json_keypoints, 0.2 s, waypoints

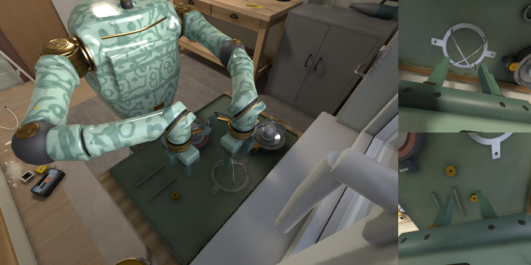R 490 -158 112, 0 0 -100, 100 -2 0, 45. L 585 -17 124, 0 0 -100, 1 100 0, 56. Base. Camera 758 -354 649, -47 47 -75, 71 70 0
{"right": {"points": [490.2, -157.7, 232.2, 457.7, -157.0, 112.2, 522.5, -158.2, 112.1]}, "left": {"points": [584.9, -17.4, 243.8, 584.8, 20.8, 123.7, 584.2, -55.6, 123.8]}, "base": [0.0, 0.0, 0.000]}

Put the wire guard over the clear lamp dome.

{"right": {"points": [490.3, -157.5, 232.2, 457.7, -156.8, 112.3, 522.5, -158.0, 112.1]}, "left": {"points": [583.9, -16.7, 217.7, 584.0, 11.9, 97.8, 583.5, -45.2, 97.7]}, "base": [-0.1, 0.1, 0.000]}
